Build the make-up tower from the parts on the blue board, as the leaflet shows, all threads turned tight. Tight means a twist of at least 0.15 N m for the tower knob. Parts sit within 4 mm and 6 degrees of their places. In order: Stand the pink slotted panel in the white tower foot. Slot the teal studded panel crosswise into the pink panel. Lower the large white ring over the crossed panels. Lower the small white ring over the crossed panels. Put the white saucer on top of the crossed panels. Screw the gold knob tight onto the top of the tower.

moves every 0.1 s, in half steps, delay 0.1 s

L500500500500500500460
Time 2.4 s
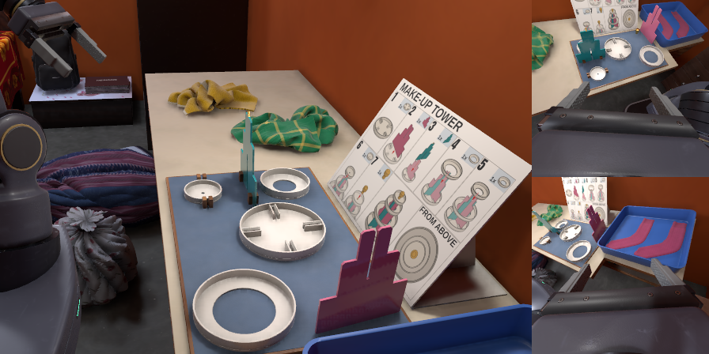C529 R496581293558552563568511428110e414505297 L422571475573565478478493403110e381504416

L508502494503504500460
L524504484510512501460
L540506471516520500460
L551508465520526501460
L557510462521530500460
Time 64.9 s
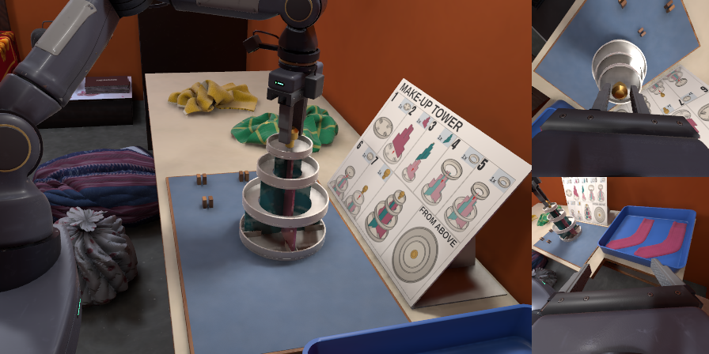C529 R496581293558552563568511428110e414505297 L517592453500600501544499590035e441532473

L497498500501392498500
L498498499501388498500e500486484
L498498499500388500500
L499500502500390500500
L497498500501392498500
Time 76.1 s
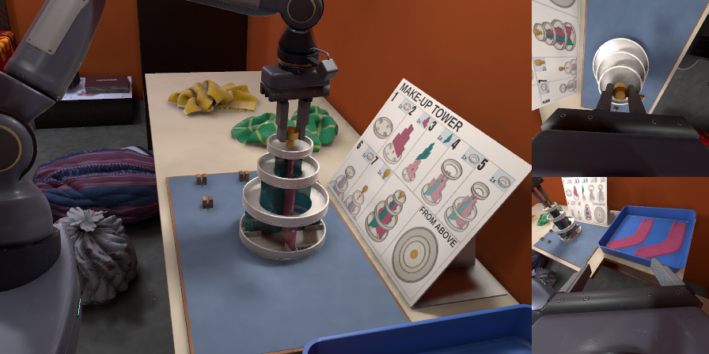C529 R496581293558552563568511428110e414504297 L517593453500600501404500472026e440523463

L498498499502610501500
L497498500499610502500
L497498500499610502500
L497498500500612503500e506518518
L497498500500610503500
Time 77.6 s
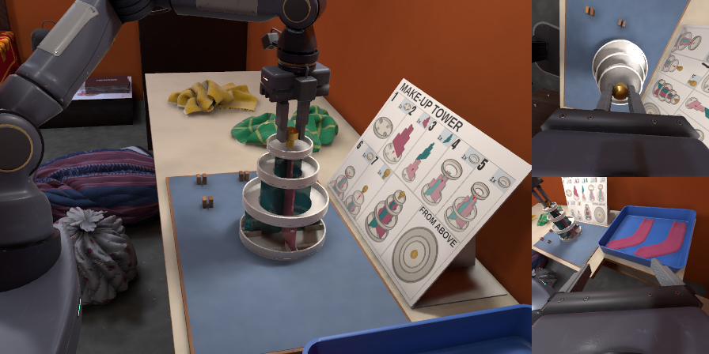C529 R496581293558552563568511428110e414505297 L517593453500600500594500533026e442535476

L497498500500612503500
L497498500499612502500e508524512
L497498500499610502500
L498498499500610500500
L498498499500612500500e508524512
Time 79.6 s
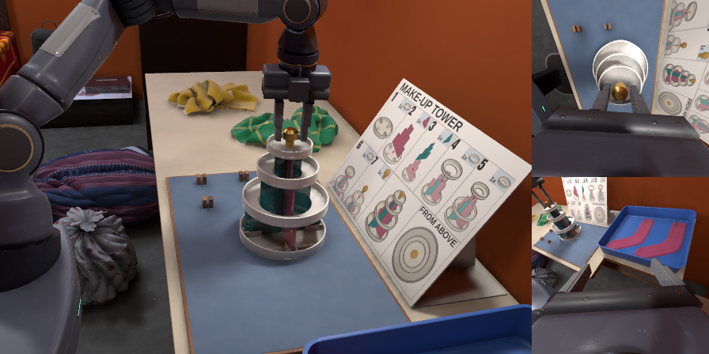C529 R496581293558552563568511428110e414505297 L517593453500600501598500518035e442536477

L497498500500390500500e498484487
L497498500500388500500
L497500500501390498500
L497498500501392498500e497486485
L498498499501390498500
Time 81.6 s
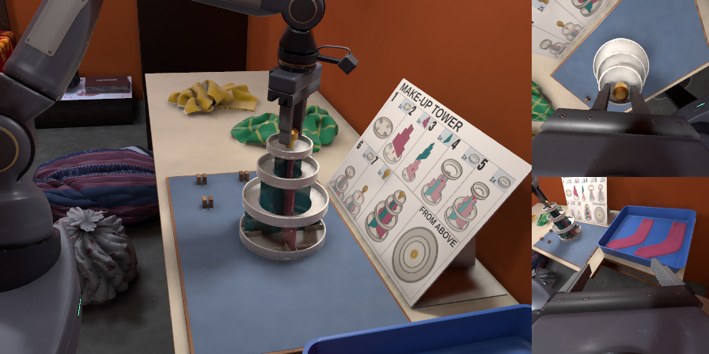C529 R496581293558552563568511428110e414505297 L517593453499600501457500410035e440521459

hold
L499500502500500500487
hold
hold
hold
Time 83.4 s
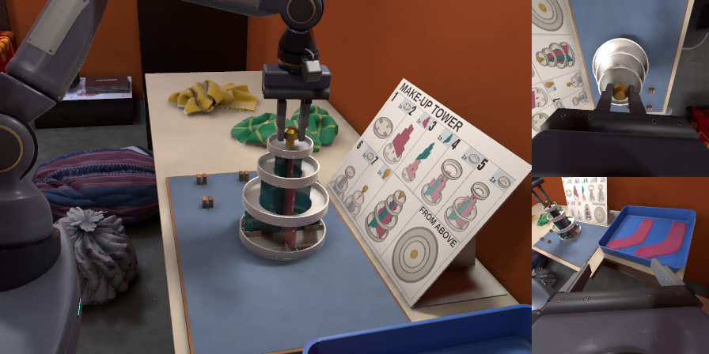C529 R496581293558552563568511428110e414505297 L517593453500600501400500501026e440523464

L497500500499610502500
L498500499500608500500e504516517
L498500499500612500500
L499500502502610501500
L499500502500612503500e506520518
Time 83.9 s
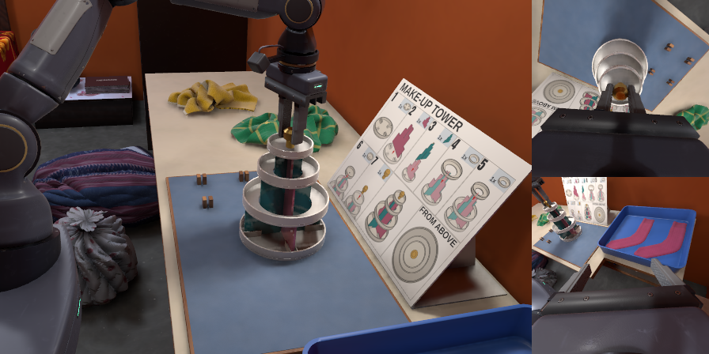C529 R496581293558552563568511428110e414505297 L517593453500600500450500586026e440527468

L499500502499610502500
L499500502500608500500
L498500499500612500500e504520517
L498500499500610500500
L497500500499612502500
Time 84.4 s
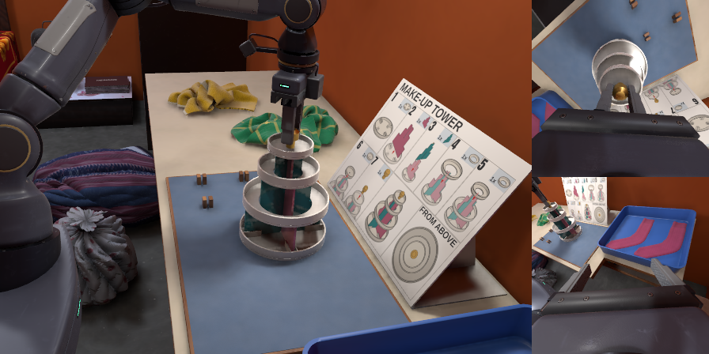C529 R496581293558552563568511428110e414505297 L517593453500600501548500588026e441532473

L497500500499612502500e507522517
L497498500500610500500
L500498500500610500500
L498498499500608500500e511524515
L498498499500608500500
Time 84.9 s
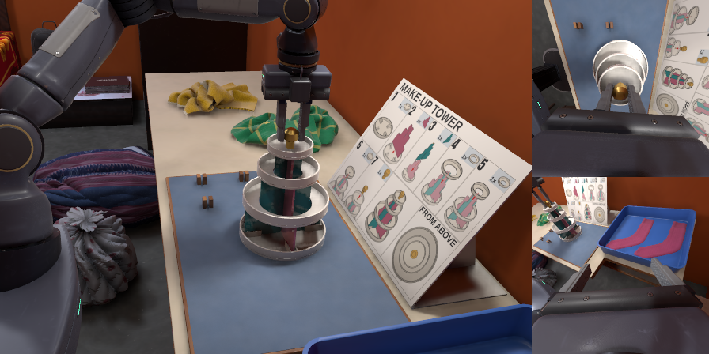C529 R496581293558552563568511428110e414505297 L517593453500600501600500503026e442537477

L497498500500608500500
L497498500499610502500e508522512
L497498500500610503500
L497498500502610501500e509524511
L497498500500602500510
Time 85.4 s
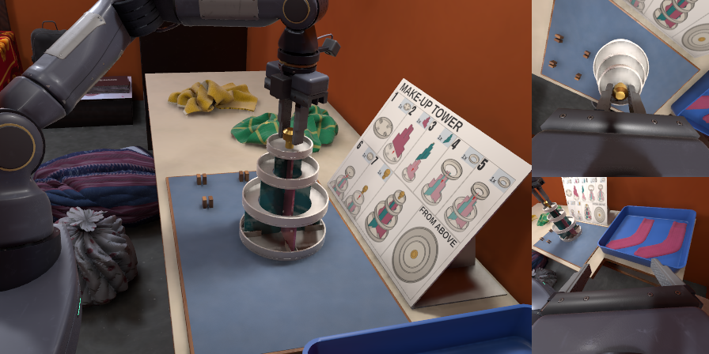C529 R496581293558552563568511428110e414504297 L517593453499600501555501417026e444543480

L497498500500566500509
L498498499500524500500
hold
hold
L497498500500500500500
L497498500500494500500
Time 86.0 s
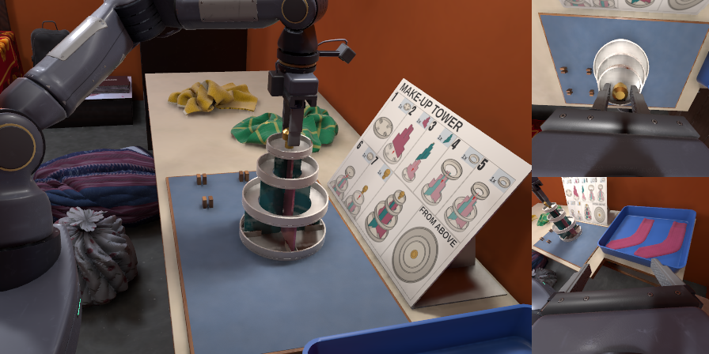C529 R496581293558552563568511428110e414504297 L517593453500600501519501402035e445545482

L497498500500458500500
L498500499500420500500e498488493
L498498499501404498500
L499498502501402498500
L497498500500400500500e495484490
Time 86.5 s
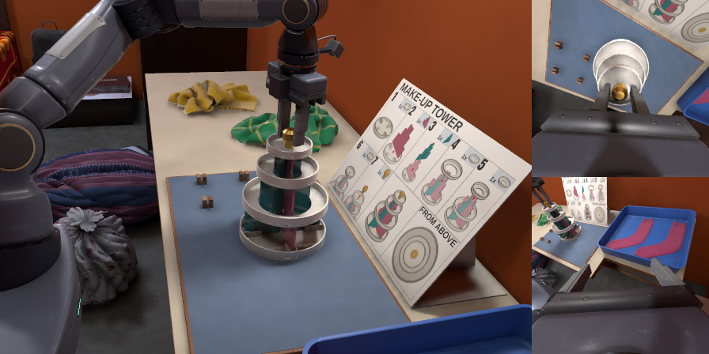C529 R496581293558552563568511428110e414504297 L517593453500600501562501422035e444543480

L498498499500398500500
L498498499501400498500
L498498499501400498500e495484490
L497498500501402498500
L499500502498400499500
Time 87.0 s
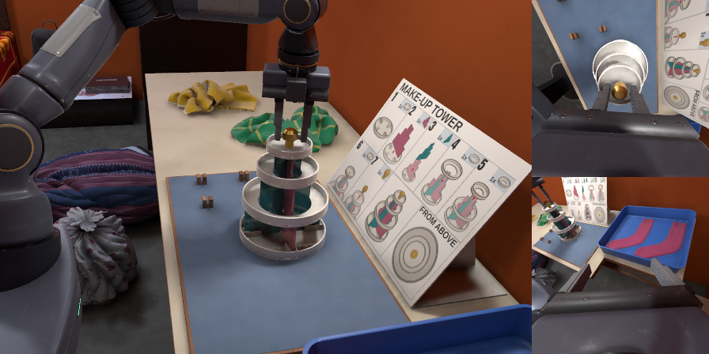C529 R496581293558552563568511428110e414504297 L517593453499600501600501504035e443537477

L497498500498400499500
L497498500501400498500e498486487
L498498499501400498500
L497500500500408500500
L497498500500442500500
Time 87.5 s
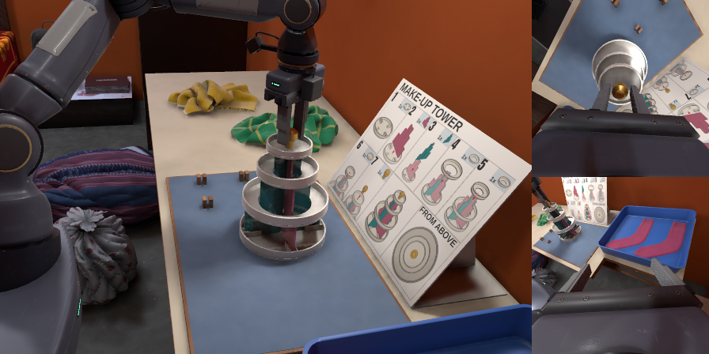C529 R496581293558552563568511428110e414505297 L517593453500600501556499583035e441533474

hold
L499498502500496500500
L499500502500500500484
hold
hold
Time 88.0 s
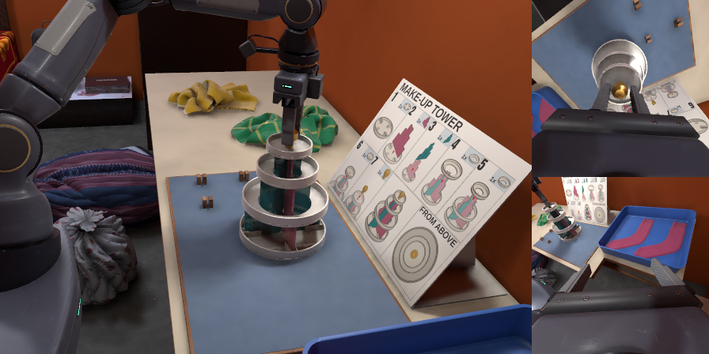C529 R496581293558552563568511428110e414505297 L517593453500600501533500595035e441531472

hold
L497498500
hold
hold
L497498500500500500490
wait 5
L497498500500538500500
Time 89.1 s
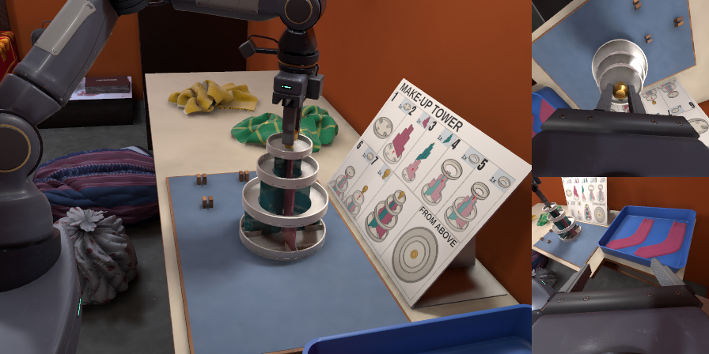C529 R496581293558552563568511428110e414505297 L517593453500600501533499594026e441531472

L497498500500578500500e505518515
L499498502499594502500
L499498502499594502500
L497498500500594500500
L497500497500592500500e507520514
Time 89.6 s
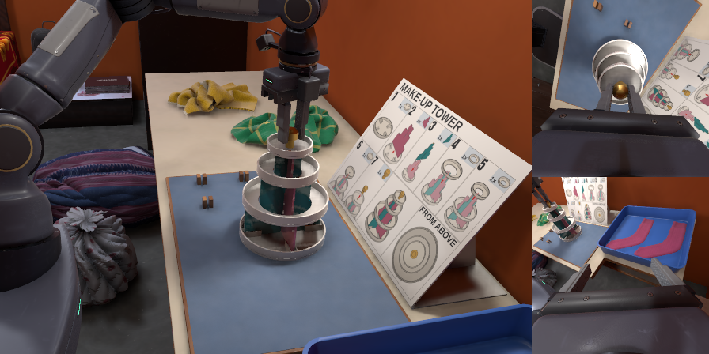C529 R496581293558552563568511428110e414505297 L517593453500600500587500549026e442535475

L497500500500596500500
L499498502499594502500
L499500502499594502500
L498500499500594500500e509522511
L497500500500594500500
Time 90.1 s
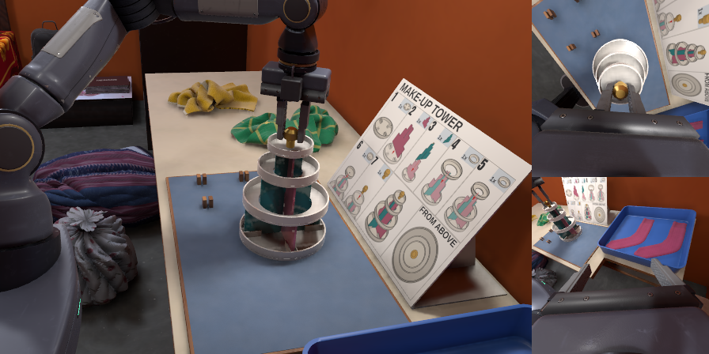C529 R496581293558552563568511428110e414505297 L517593453500600500593500464026e443539478

L497500500500590500500
L497500500502570501500
L497500500502546501500e509514505
L499500502500534500500
L499500502499530502500
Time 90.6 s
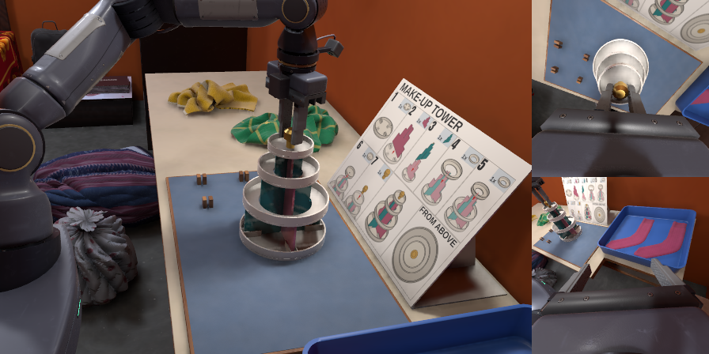C529 R496581293558552563568511428110e414505297 L517593453500600500553500415026e444543481

L498500499502520501500
L498500499
hold
hold
L499500502500502500518
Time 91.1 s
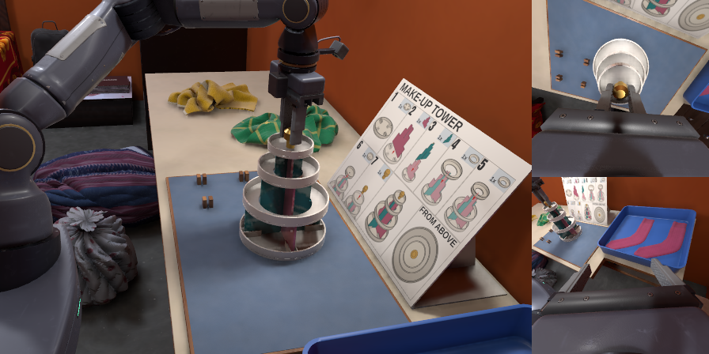C529 R496581293558552563568511428110e414505297 L517593453499600500544500410026e445544481

hold
hold
hold
hold
hold
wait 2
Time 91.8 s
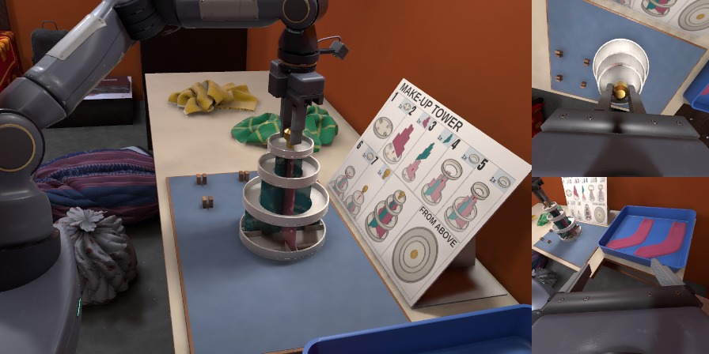C529 R496581293558552563568511428110e414505297 L517593453499600500544500410028e445544481

hold
hold
L497486497
L498466499
L496444502
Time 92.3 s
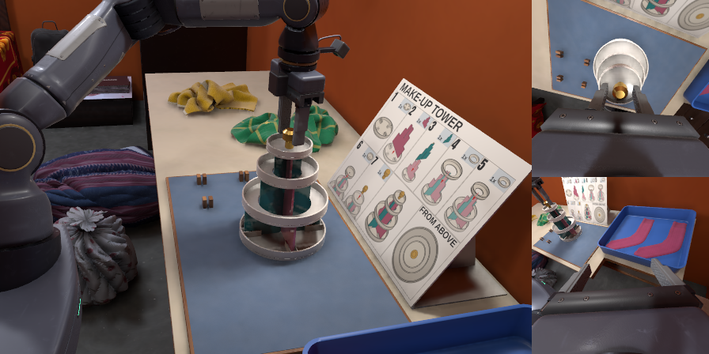C529 R496581293558552563568511428110e414505297 L517592453499600500543500410044e445544481

L488428505
L473428513500494500500e473458485
L455440527500484500500e450454494
L439458540500478500500
L431476543500474500500
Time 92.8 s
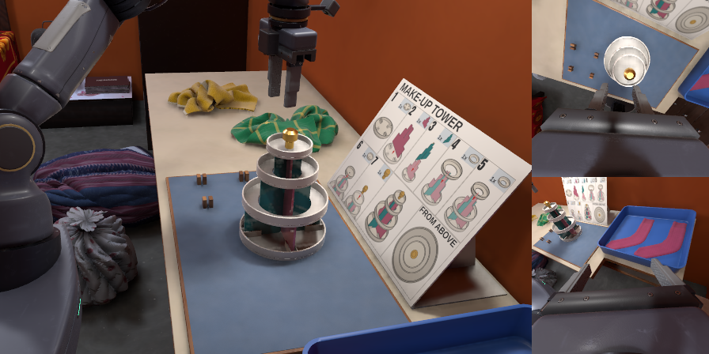C529 R496581293558552563568511428110e414504297 L510575457499600500550500413044e439535478

L436486537500476500500
L450490528500482500500
L467492519500488500500
L485496508
hold
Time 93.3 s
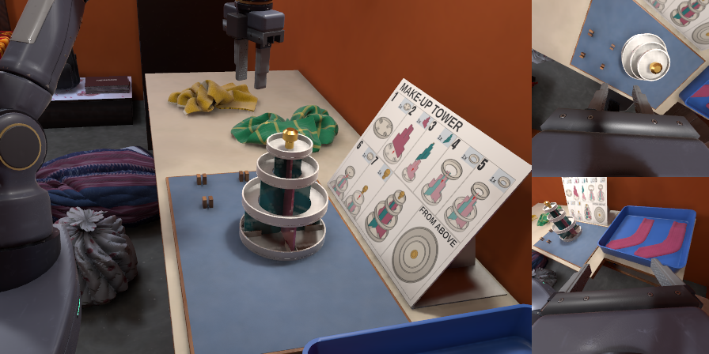C529 R496581293558552563568511428110e414505297 L497572466500600500564500423044e422528479

hold
hold
hold
hold
hold
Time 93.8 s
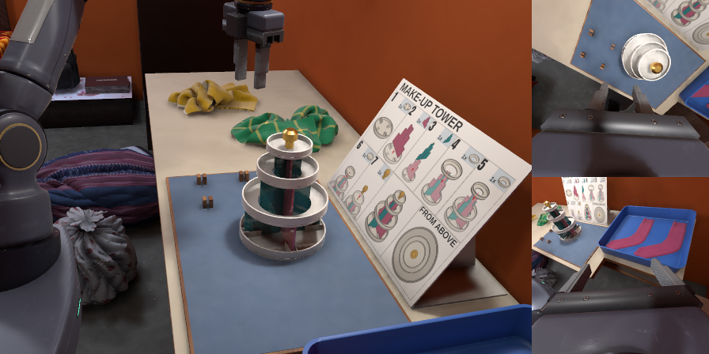C529 R496581293558552563568511428110e414505297 L497572465500600500564500423044e422527479

hold
hold
hold
hold
hold
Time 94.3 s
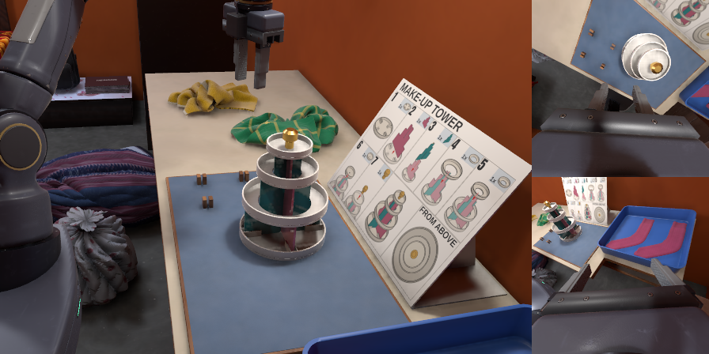C529 R496581293558552563568511428110e414505297 L497572465500600500564500423044e422527479

done
